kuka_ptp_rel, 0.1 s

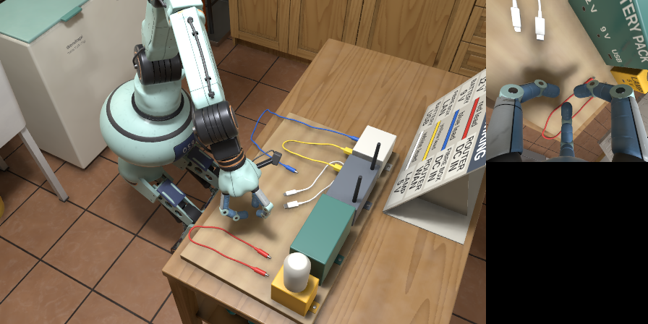R joints 39 13 97 25 46 18, 459 -298 941, 35 -4 -94, 30 -94 15, 25, tips 0 -21 133, 17 10 133, -18 10 133. Torso joints 132. Base. Camera 767 -814 1825, -35 55 -76, 86 51 -3

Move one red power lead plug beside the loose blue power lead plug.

PTP_REL {A1 0.99, A2 3.30, A3 -3.20, A4 2.89, A5 0.40, A6 -5.59}
GRIP(25.5)
